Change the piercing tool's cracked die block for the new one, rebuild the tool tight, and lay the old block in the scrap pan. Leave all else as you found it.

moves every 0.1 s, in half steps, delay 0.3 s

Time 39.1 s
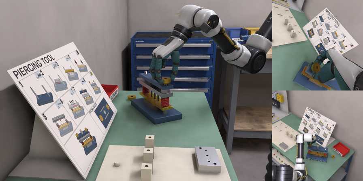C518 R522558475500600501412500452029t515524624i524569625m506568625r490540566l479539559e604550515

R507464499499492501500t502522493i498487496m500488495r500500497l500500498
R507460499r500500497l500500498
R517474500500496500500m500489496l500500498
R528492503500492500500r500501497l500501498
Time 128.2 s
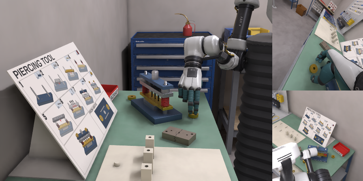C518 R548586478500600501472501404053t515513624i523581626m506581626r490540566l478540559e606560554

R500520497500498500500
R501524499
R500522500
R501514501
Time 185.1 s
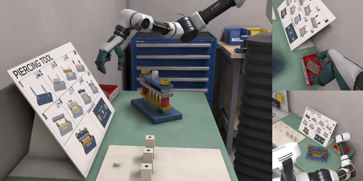C518 R471563530503600500414502450057t515511624i524583626m506583625r490541565l479539559e558530586

hold
hold
hold
hold
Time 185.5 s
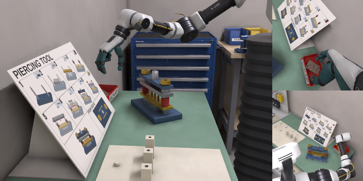C518 R471563530503600500414502450057t515511624i524583626m506583625r490540566l479539559e558530586

hold
hold
hold
hold
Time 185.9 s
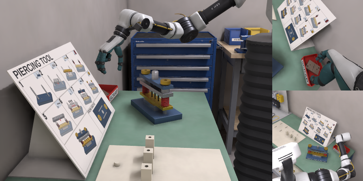C518 R471563530503600500414502450057t515511624i524583626m506583625r490540566l479539559e558530586

done
